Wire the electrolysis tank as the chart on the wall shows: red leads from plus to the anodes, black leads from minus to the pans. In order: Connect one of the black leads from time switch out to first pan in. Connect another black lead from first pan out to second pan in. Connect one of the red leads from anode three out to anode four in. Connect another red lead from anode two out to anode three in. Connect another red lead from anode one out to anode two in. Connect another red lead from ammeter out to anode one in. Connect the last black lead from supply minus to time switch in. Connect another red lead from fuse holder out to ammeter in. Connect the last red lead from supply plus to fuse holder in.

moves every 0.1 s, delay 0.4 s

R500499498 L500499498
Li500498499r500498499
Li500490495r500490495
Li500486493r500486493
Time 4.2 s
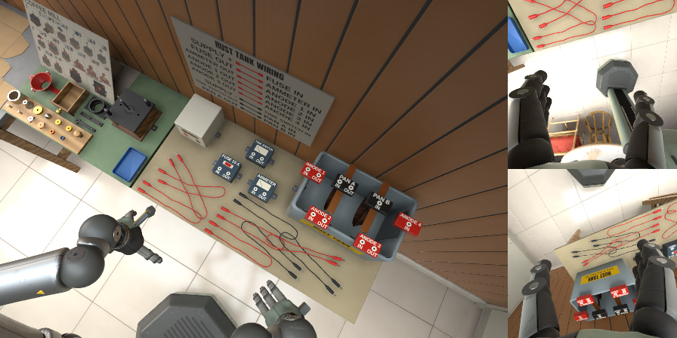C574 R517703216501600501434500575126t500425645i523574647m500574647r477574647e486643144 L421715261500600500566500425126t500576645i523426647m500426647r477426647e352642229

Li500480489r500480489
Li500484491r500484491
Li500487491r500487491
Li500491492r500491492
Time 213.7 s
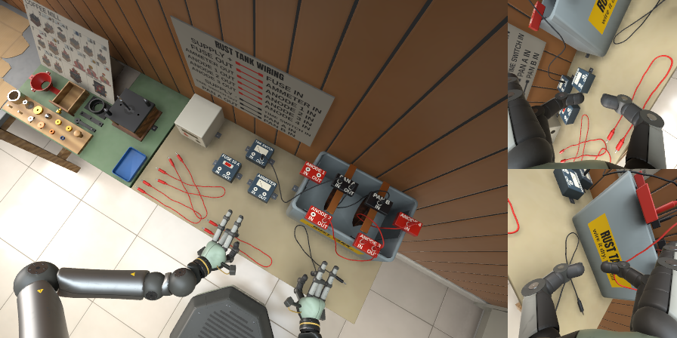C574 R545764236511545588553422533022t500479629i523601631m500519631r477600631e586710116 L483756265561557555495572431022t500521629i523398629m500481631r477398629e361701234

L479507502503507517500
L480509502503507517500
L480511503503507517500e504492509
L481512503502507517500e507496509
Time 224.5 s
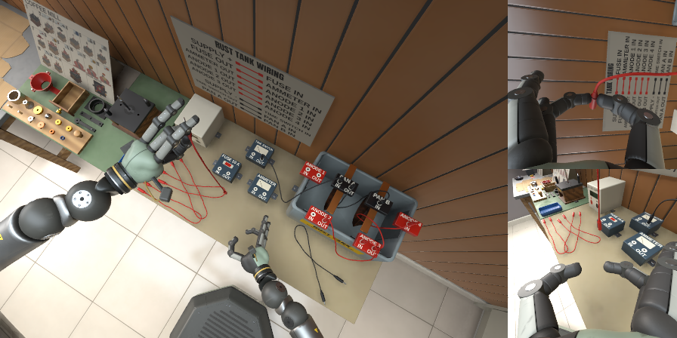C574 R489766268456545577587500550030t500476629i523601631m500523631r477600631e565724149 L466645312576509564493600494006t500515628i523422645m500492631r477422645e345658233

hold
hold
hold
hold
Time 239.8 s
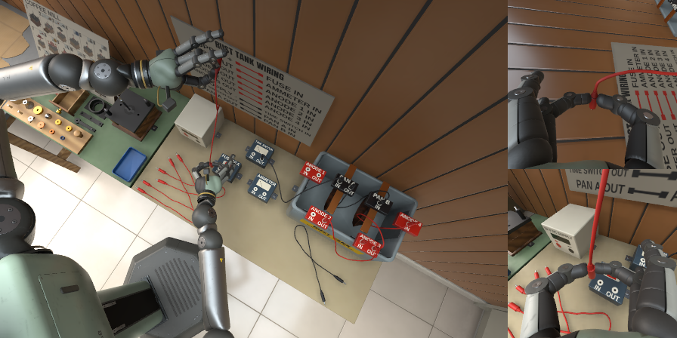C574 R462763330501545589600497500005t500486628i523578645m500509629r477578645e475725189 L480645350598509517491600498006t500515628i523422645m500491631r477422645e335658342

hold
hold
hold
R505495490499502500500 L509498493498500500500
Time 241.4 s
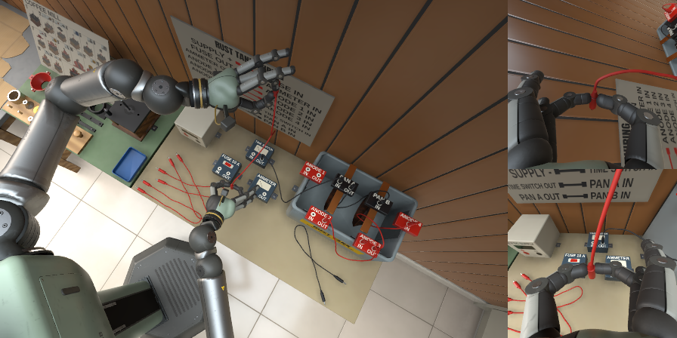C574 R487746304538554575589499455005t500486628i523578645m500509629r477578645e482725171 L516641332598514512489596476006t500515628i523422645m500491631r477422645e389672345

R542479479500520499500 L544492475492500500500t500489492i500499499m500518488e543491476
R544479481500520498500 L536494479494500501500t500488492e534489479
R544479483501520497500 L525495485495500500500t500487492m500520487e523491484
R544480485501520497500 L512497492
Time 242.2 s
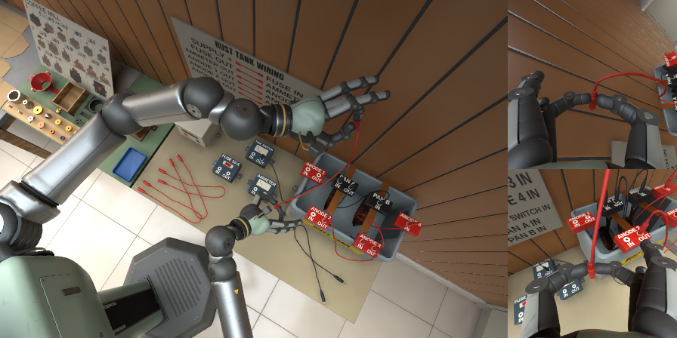C574 R524729285575552541550498413005t500486628i523577645m500509629r477578645e498707175 L552636313598519507486588455006t500514628i523422645m500491631r477422645e422665330

R526498497502511497500 Lt500493496r500499500
R512501498
hold
hold
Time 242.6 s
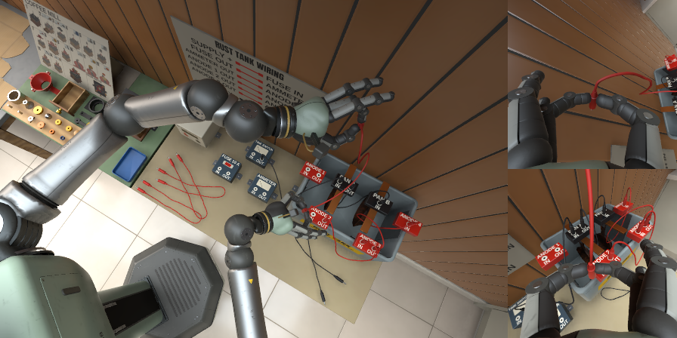C574 R544722281586546521524499403005t500486628i523577645m500509629r477578645e502698182 L552636314598518507487588455006t500515628i523423645m500491632r477424645e422665330

hold
hold
hold
hold
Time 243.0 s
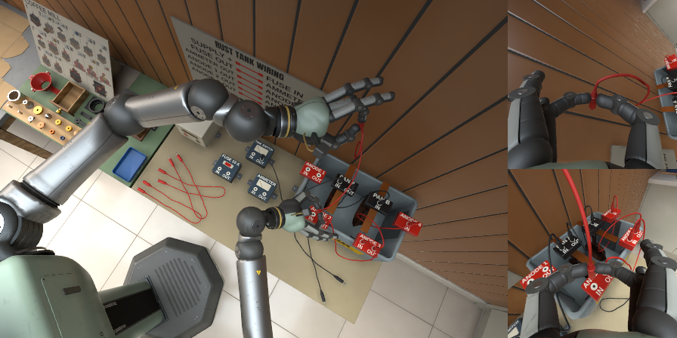C574 R549722281588545516518500402005t500486628i523577645m500509629r477578645e502697183 L552636314598518507487588455006t500514628i523423646m500491632r477422645e422665331

L499499499
R498499500
hold
R499499499
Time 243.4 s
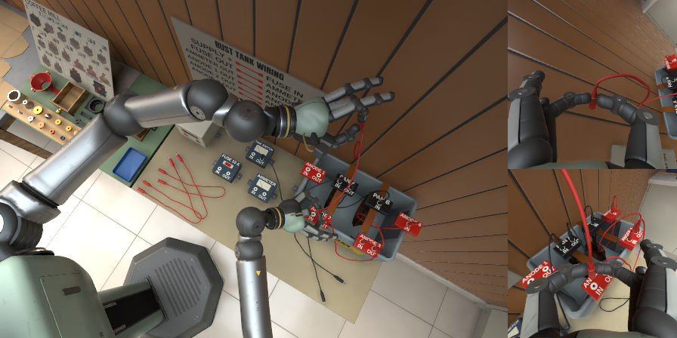C574 R549722281588545516518500402005t500486628i523577645m500509629r477578645e502697183 L552636314598518507487588455006t500514628i523423646m500491632r477422645e422665331

hold
R499506498499500500500t500515490i500501500m500476481
R498519498497500500500t500517489m500474479
R498524499497500500500t500518489m500473479
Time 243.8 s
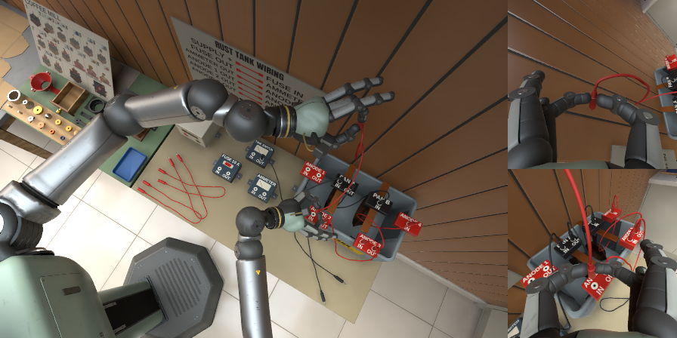C574 R549722281588545516518500402005t500486628i523577645m500509629r477578645e502697183 L552636314598518507487588455006t500514628i523423646m500491632r477422645e422665331

R499517499
R499508499i500499500
hold
L499498498
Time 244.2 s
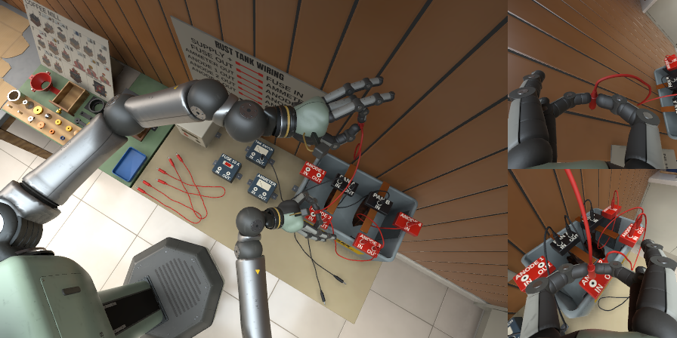C574 R549729281588545515518497402005t500487628i523578645m500509629r477578645e501699184 L552636314598518507487588455006t500514628i523423646m500491632r477422645e422665331

hold
hold
hold
R499501499
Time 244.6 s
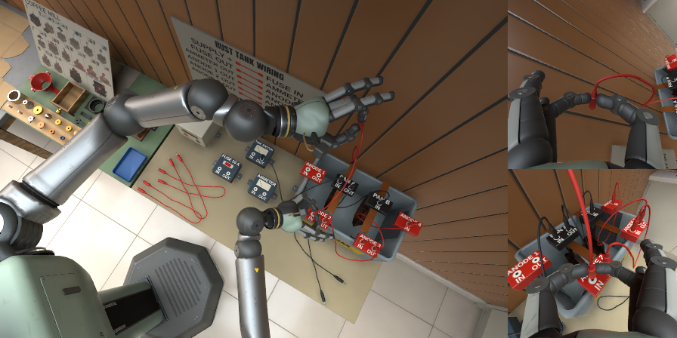C574 R549731281588545514518496402005t500487628i523577645m500509629r477578645e500700184 L552636314598518507487588455006t500514628i523423646m500491632r477422645e422665331

R499503499501500500500
R499505499
R499507499
hold
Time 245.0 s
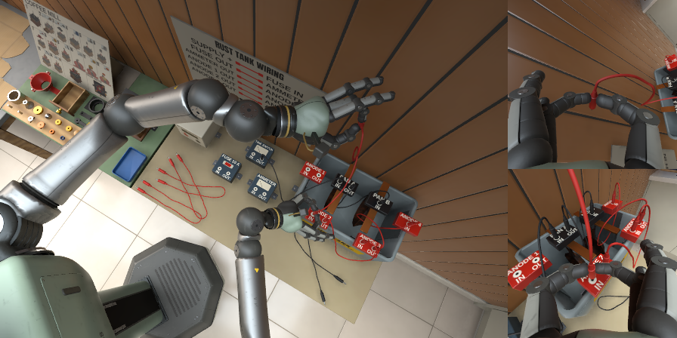C574 R549731281588545514518496402005t500487628i523577645m500509629r477578645e500700184 L552636314598518507487588455006t500514628i523423646m500491632r477422645e422665330

hold
hold
R500503498
R499505498
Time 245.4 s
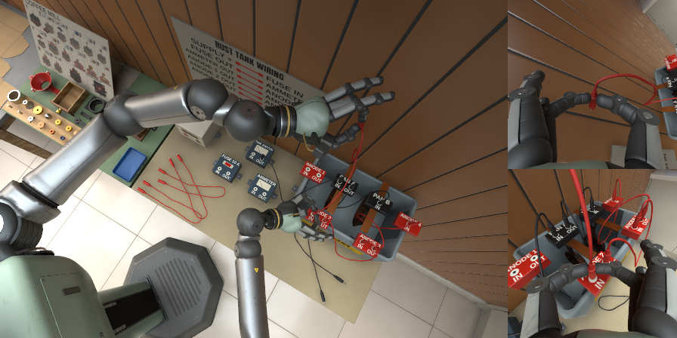C574 R549733281588545515518497402005t500487628i523577645m500509629r477578645e500701184 L552636314598518507487588455006t500514628i523423646m500491632r477422645e422665330

R499507498
R499508498
R499508497
R499509497
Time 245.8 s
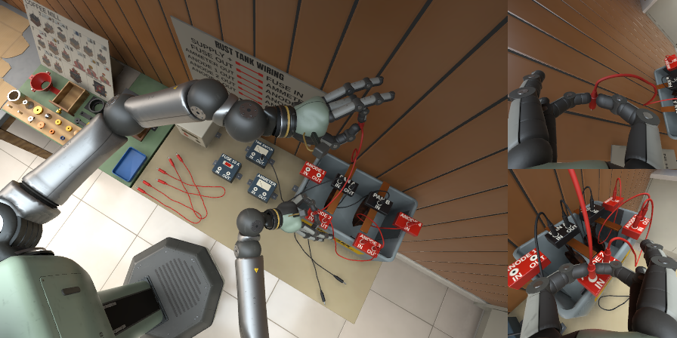C574 R548734281588545515518497402005t500487628i523577645m500509629r477578645e499701184 L552636314598518507487588455006t500514628i523423646m500491632r477422645e422665330

hold
hold
R500506498
hold
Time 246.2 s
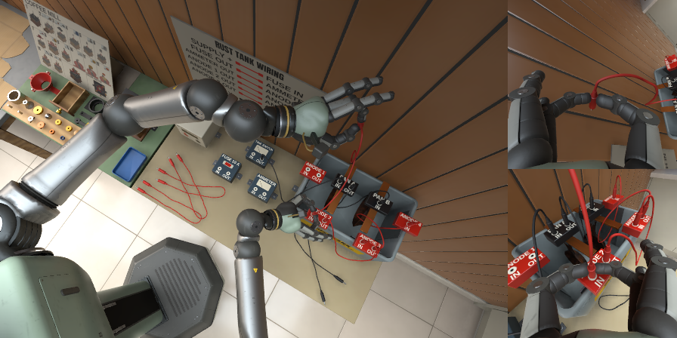C574 R548735281588545515518498402004t500487627i523577645m500509629r477578645e499702184 L552635314598518507487588455006t500514628i523423646m500491632r477422645e422665330

hold
R499502498
R499500499t500514492m500477483
R499499499t500505498m500490495 Lt500494497i500499499m500511494
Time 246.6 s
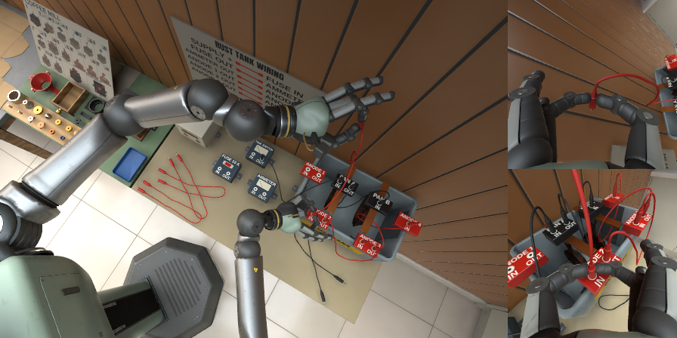C574 R549736281588545515518498402004t500487627i523577645m500509629r477578645e499702184 L552636314598518507487588455006t500514628i523423646m500491632r477422645e422665330

R499500499500500500500t500499500m500499500
Rm500499500
Rt500499499m500500499
Rm500500499
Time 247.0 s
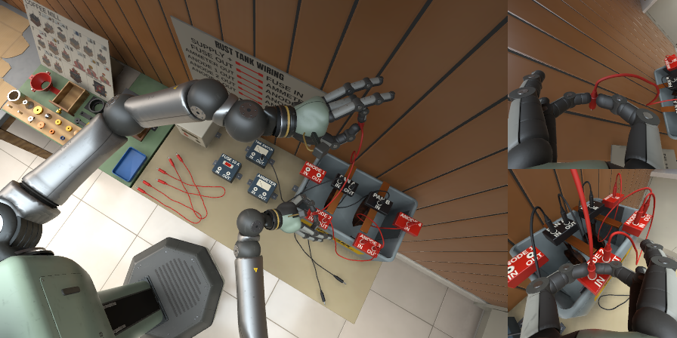C574 R548736281588545515518497402005t500487628i523577645m500509629r477578645e499702185 L552636314598518507487588455006t500514628i523423646m500491632r477422645e422665330

Rt500498499m500502499
R499499499t500494500i500507497m500508500r500507496
Rt500492501i500514492m500509501r500514492
Rt500494501i500514492m500507501r500516491
Rt500498501i500513491m500503501r500516490
